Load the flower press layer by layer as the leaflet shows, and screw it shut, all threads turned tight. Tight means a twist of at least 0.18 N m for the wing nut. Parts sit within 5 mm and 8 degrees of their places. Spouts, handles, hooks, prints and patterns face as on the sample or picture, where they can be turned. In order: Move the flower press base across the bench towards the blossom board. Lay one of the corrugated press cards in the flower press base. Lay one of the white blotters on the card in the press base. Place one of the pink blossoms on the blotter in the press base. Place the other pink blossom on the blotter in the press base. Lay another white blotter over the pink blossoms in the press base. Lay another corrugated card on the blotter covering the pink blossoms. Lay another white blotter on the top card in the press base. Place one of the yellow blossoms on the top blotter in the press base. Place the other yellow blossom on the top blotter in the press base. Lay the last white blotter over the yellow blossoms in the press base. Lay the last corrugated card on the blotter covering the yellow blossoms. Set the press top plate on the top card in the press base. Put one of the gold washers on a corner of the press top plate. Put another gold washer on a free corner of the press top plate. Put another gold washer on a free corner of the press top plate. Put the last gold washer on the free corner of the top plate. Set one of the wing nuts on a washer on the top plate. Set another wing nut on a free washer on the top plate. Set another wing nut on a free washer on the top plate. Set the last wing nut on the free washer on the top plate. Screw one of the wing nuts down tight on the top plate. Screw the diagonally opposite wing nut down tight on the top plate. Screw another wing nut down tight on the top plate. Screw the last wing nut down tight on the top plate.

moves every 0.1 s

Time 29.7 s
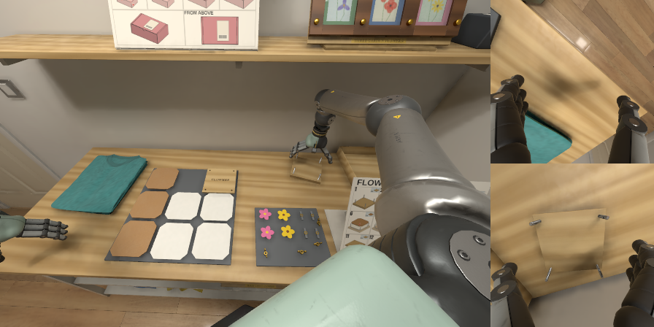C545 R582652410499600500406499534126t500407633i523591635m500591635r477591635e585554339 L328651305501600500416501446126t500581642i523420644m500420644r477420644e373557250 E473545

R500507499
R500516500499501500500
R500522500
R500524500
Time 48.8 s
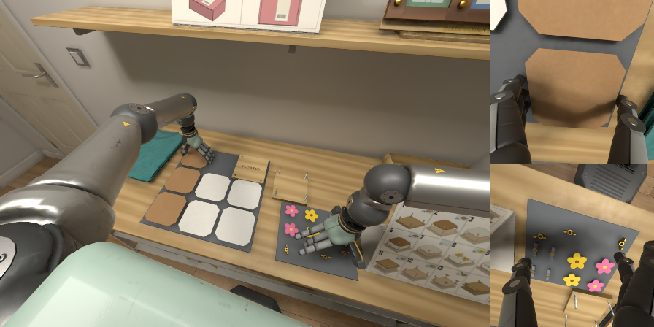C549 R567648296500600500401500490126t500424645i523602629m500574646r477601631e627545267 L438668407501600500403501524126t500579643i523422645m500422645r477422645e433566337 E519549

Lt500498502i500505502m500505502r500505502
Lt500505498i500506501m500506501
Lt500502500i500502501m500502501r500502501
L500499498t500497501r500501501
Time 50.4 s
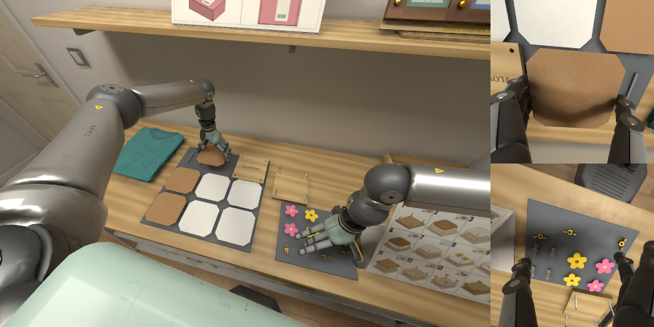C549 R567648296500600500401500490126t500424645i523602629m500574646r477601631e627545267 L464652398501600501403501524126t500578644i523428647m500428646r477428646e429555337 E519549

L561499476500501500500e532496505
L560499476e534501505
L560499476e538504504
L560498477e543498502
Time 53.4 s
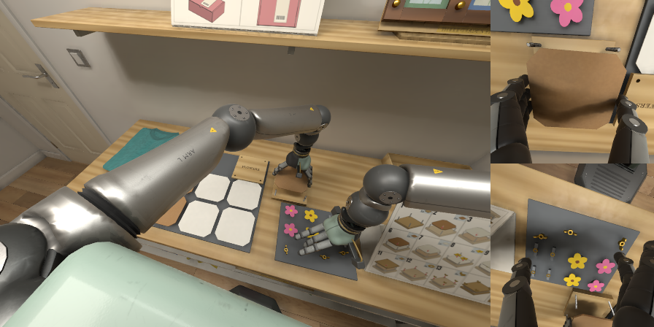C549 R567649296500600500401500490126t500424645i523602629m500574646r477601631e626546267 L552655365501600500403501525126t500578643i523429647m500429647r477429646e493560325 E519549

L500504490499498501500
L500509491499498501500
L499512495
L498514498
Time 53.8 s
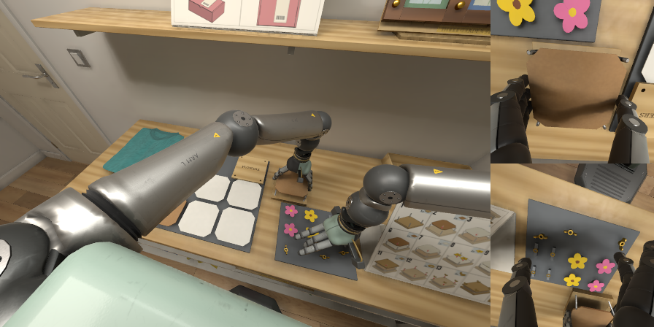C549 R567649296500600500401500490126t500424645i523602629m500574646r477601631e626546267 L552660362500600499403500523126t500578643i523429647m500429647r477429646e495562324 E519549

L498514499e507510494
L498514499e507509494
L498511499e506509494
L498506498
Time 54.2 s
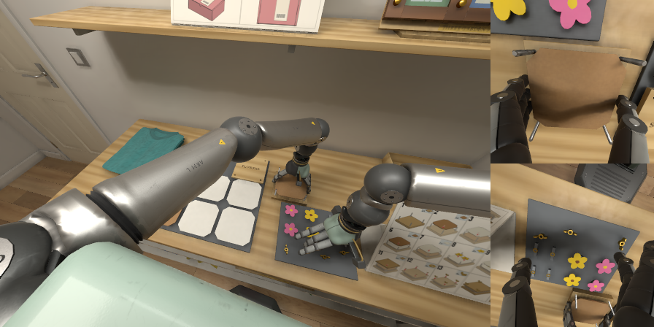C549 R567648296500600500401500490126t500424645i523602629m500574646r477601631e626545267 L552665362500600499403500523126t500578643i523429647m500429647r477429646e497565322 E519549

L498501499500500499500
L498499499
hold
Lt500497502i500502501m500502501r500502501
Lt500499500i500501500m500501500r500501500
Lt500500501i500499500m500499500r500499500
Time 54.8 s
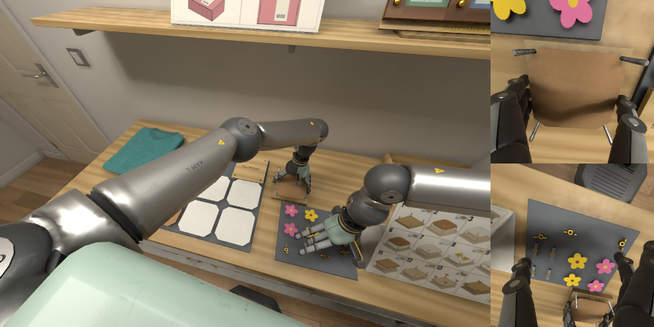C549 R567648296500600500401500490126t500424645i523602629m500574646r477601631e626545267 L553665362501600499403501523126t500579643i523429647m500429647r477429646e496565322 E519549

Lt500501500
Li500498500m500498500r500499500
Lt500501499r500499500
L498498498t500503498i500497499m500497499r500497500
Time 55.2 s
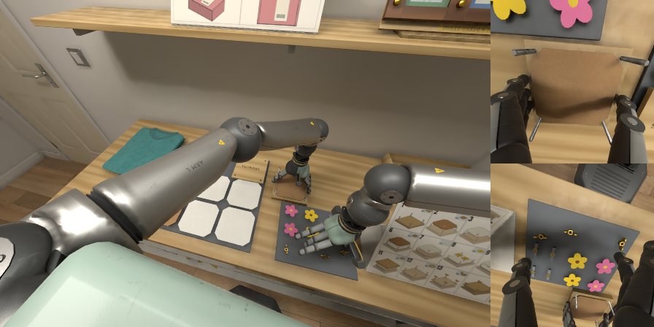C549 R567648296500600500401500490126t500424645i523602629m500574646r477601631e626545267 L553665362501600499403501523126t500580643i523427646m500427646r477427646e496565322 E519549

L498492498t500505497i500494497m500494497r500493497
L497484498t500502498
L497477499t500499500
L495474499500501500500
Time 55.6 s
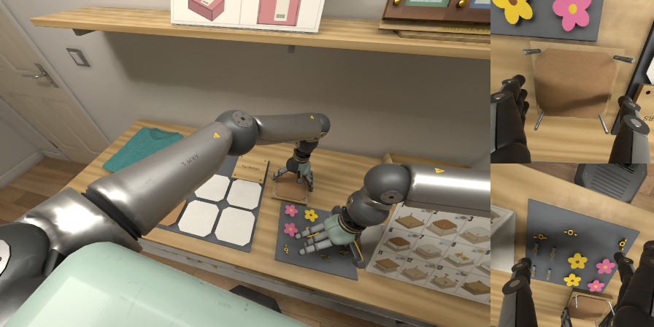C549 R567648296500600500401500490126t500424645i523602629m500574646r477601631e626545267 L552659362501600499403501523126t500582641i523421644m500421644r477421644e494561324 E519549

L485476498500507500500
L470482498500514501500
L453490500499522500500
L442497500499529500500
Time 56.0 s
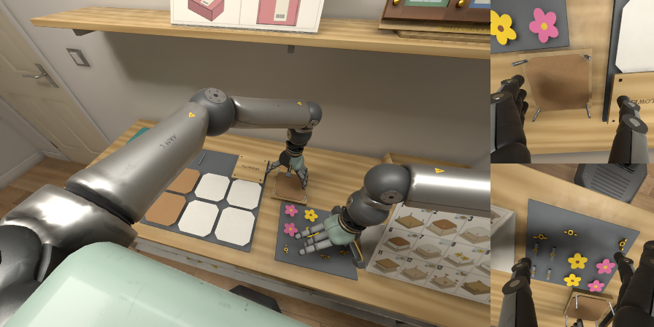C549 R567648296500600500401500490126t500424645i523602629m500574646r477601631e626545267 L541652362500600499409500542126t500581641i523421644m500421643r477421643e478554333 E519549

L437501499500532500500e441485518
L436502499500532500500e443484512
L436502498499532500500
L438501498499532500500
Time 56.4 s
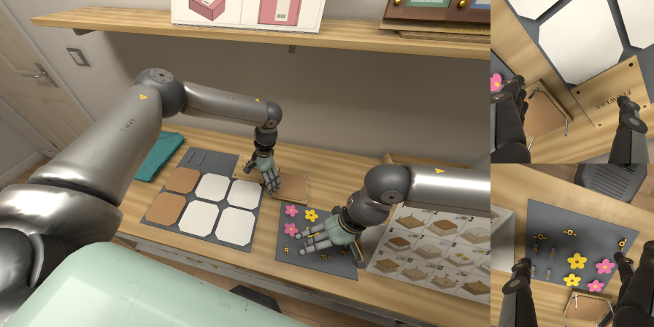C549 R567648296500600500401500490126t500424645i523602629m500574646r477601631e627545267 L517653362500600500435500576126t500581641i523421644m500421643r477421643e452547339 E519549

L438501499499532500500
L438501500499532500500
L438502499500532500500e454489492
L439502499500531500500e452494489
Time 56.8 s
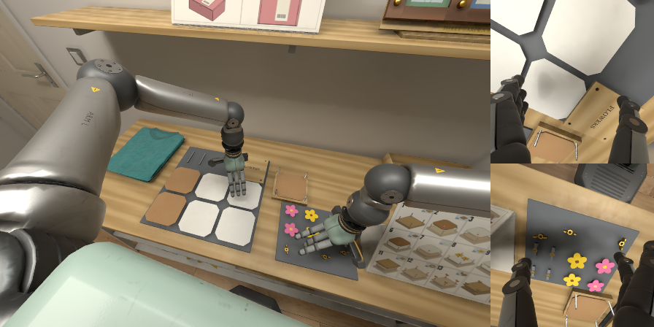C549 R567648296500600500401500490126t500424645i523602629m500574646r477601631e627545267 L490653362500600499478501598126t500581641i523421644m500421643r477421643e429542337 E519549

L446502499500528500500e456502488
L455503499500524500500e462508488
L468502499500517501500e474510491
L480502499500510501500
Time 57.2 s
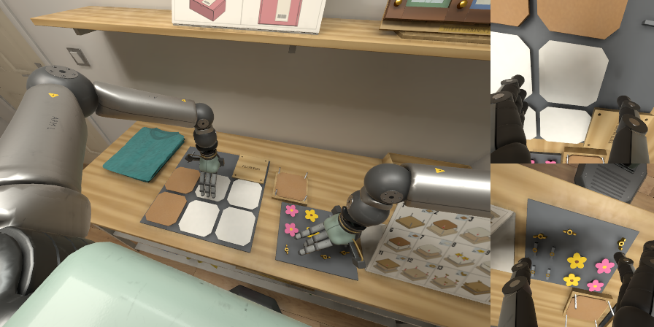C549 R567648296500600500401500490126t500424645i523602629m500574646r477601631e627545267 L468655362500600500518500598126t500581641i523421644m500421643r477421643e411545331 E519549

L491501499500505500500
L497499499500502500500
hold
hold
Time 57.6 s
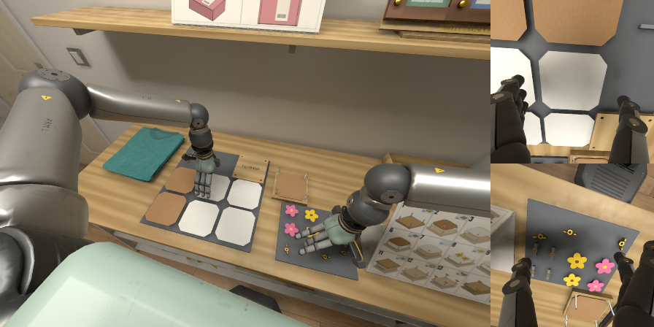C549 R567648296500600500401500490126t500424645i523602629m500574646r477601631e627545267 L464655362500600500525500597126t500581641i523421644m500421643r477421643e409545330 E519549

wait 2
L501499499
L502499499
L502499499
hold
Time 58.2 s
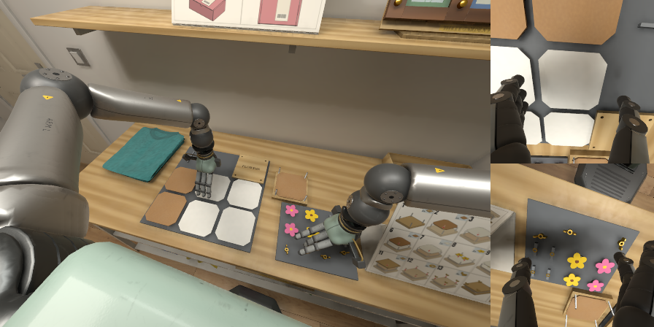C549 R567648296500600500401500490126t500424645i523602629m500574646r477601631e627545267 L465655362500600500525500597126t500581641i523421644m500421643r477421643e409545331 E519549

hold
hold
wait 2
L500506499
L501513499500499500500
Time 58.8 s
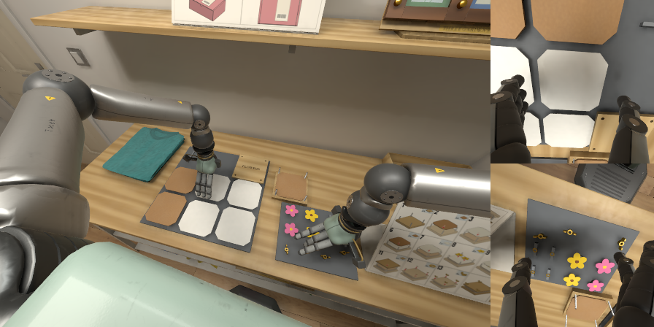C549 R567648296500600500401500490126t500424645i523602629m500574646r477601631e627545267 L465656362500600500525500597126t500581641i523421644m500421643r477421643e410545331 E519549

L501518499
L502519499500499499500
L501517499
L500513499
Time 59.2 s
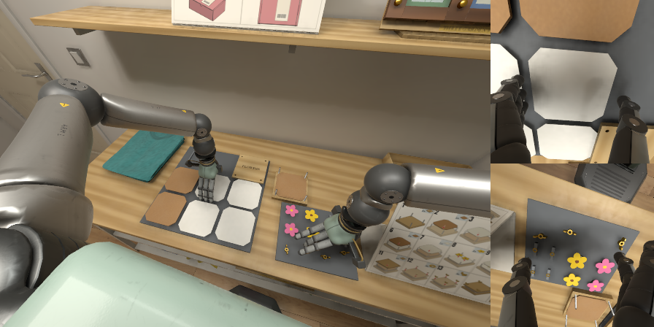C549 R567648296500600500401500490126t500424645i523602629m500574646r477601631e627545267 L465664362501600499523500597126t500581641i523421644m500421643r477421643e412550332 E519549

L500511499
L500510499
L500505499
hold
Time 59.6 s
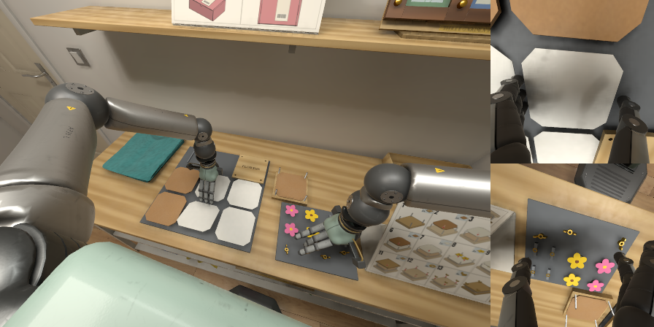C549 R567648296500600500401500490126t500424645i523602629m500574646r477601631e627545267 L465668362501600500523500597126t500581641i523421643m500421643r477420643e413552332 E519549

hold
Lt500496503i500503502m500502502r500502502
Lt500495503i500504502m500504502r500504502
Lt500494503i500505503m500505503r500505503
Lt500494502i500506502m500506502r500506502
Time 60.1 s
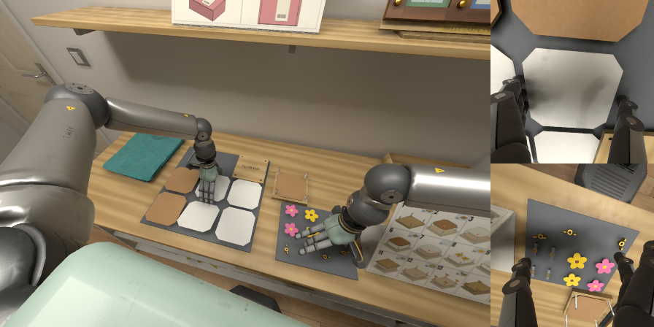C549 R567648296500600500401500490126t500424645i523602629m500574646r477601631e627545267 L465668362501600500523500597126t500580643i523422645m500422645r477422645e412552332 E519549

Lm500506502
Lt500496502i500506502r500505502
Li500503501m500503501r500503501
Lt500496502i500506501m500505501r500506501
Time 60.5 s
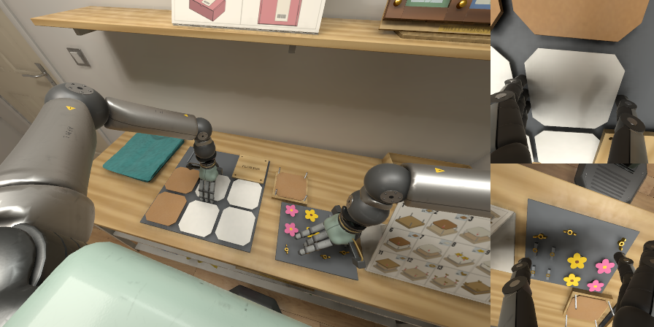C549 R567648296500600500401500490126t500424645i523602629m500574646r477601631e627545267 L465668362501600500523500597126t500578643i523425645m500425645r477425645e412552333 E519549

Lt500495502i500508501m500508501r500508501
Lt500494501
Lt500499501i500503501m500507501r500503501
Lt500496502i500504502m500503502r500504502
Lt500495503
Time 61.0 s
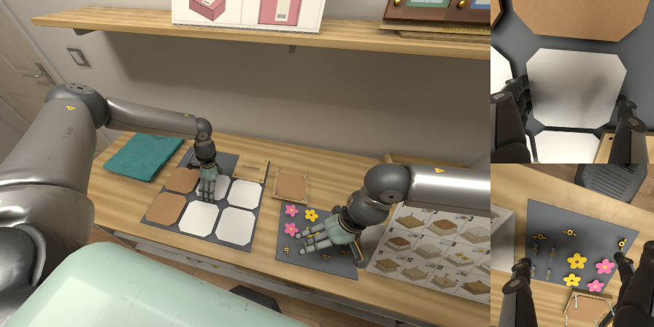C549 R567648296500600500401500490126t500424645i523602629m500574646r477601631e627545267 L465668362501600499523500597126t500579643i523429646m500429646r477429646e413552333 E519549

Lt500493503i500505501m500504501r500505501
L500497500
L500489500
L500480499
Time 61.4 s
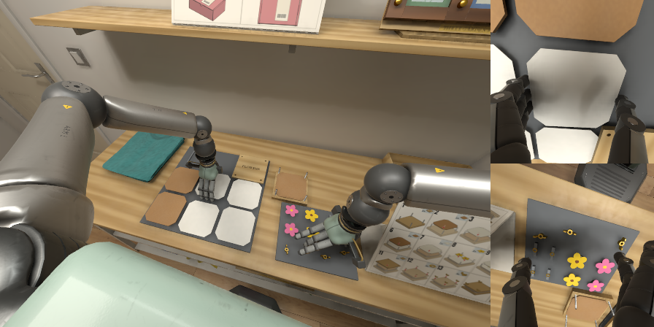C549 R567648296500600500401500490126t500424645i523602629m500574646r477601631e627545267 L465666362501600500523500597126t500578644i523430646m500430646r477430646e412551332 E519549

L500472499
L507470498
L519472499e514485505
L533480499
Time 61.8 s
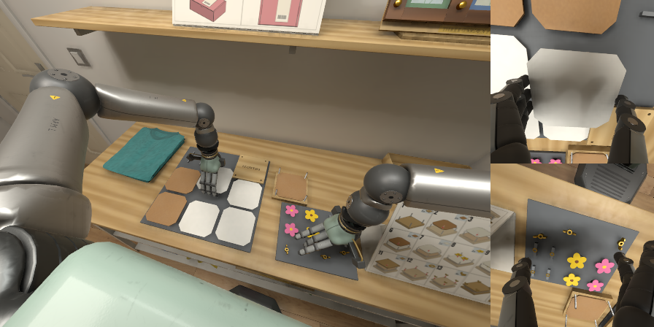C549 R567649296500600500401500490126t500424645i523602629m500574646r477601631e627546267 L471654362501600500523500597126t500578644i523430646m500430646r477430646e412546332 E519549

L545492499
L551499499
L553499499
L553499499
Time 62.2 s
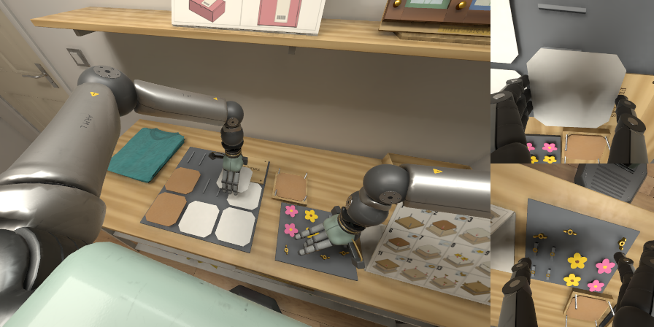C549 R567649296500600500401500490126t500424645i523602629m500574646r477601631e627546267 L490653362501600499523500597126t500578644i523430646m500430646r477430646e429546337 E519549

L551499498e550502506
L552499498
L553498499501500500500
L552499499
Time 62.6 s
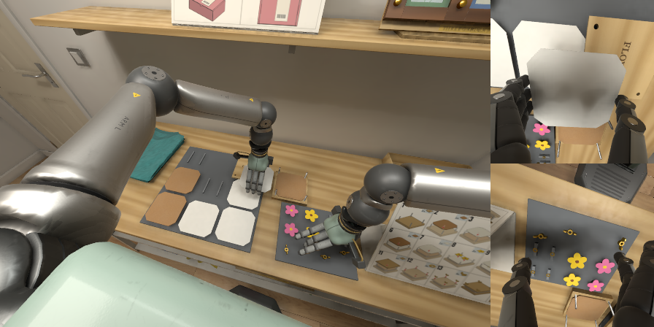C549 R567648296500600500401500490126t500424645i523602629m500574646r477601631e626545267 L516652362500600500523500597126t500578644i523430646m500430646r477430646e451547339 E519549

L551499499
L552499498
L552499498
L550501499501500500500
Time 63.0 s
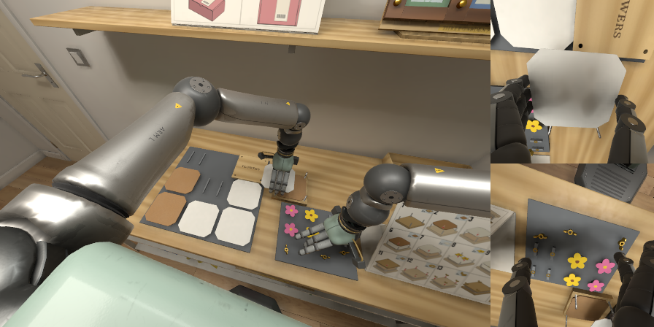C549 R567648296500600500401500490126t500424645i523602629m500574646r477601631e626545267 L539653362500600499523501597126t500578644i523430646m500430646r477430646e474550334 E519549

L547503499
L539504499
L526504499
L515502499
